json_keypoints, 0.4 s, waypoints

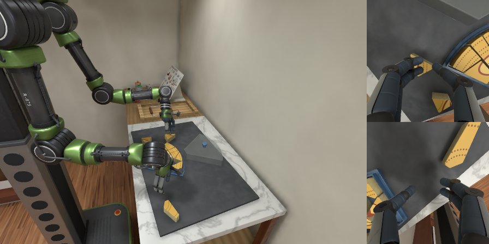R 434 -286 956, -1 1 -100, -65 -76 0, 48, tips 0 -33 145, 12 32 146, -12 32 147. L 560 92 977, 22 -6 -97, -51 -86 -7, 17, tips 0 17 145, 12 -18 146, -12 -16 146. Base. Camera 323 -819 1585, 28 82 -50, 95 -31 4
{"right": {"points": [434.7, -287.1, 1076.4, 455.6, -260.4, 956.3, 411.7, -312.2, 956.4], "thumb": [0.0, -33.1, 145.5], "index": [11.5, 32.1, 146.3], "middle": [-11.5, 31.8, 146.6]}, "left": {"points": [533.5, 98.3, 1094.0, 551.2, 75.8, 976.0, 569.7, 107.3, 978.5], "thumb": [0.0, 17.0, 145.4], "index": [11.5, -17.7, 146.5], "middle": [-11.5, -15.7, 146.4]}, "base": [0.0, 0.0, 0.000]}

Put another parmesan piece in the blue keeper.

{"right": {"points": [434.8, -286.5, 1076.5, 455.9, -260.0, 956.4, 412.0, -312.1, 956.6], "thumb": [0.0, -33.1, 145.4], "index": [11.5, 32.2, 146.3], "middle": [-11.5, 31.7, 146.4]}, "left": {"points": [533.1, 98.3, 1093.9, 554.0, 81.4, 976.4, 566.0, 101.9, 978.0], "thumb": [0.0, 9.7, 145.4], "index": [11.5, -10.5, 146.4], "middle": [-11.5, -9.6, 146.3]}, "base": [0.0, -0.2, 0.000]}
